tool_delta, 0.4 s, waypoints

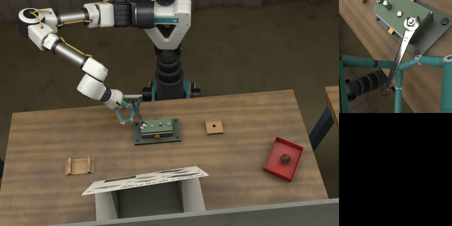R -152 1379 873, 59 80 11, -78 60 -17, 7, tips 0 -8 165, 5 9 162, -3 11 161. Base. Camera 1423, -1 85 53, 100 2 0

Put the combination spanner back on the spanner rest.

R500487510498506508493t500512491i487487494m510486494 B500500500
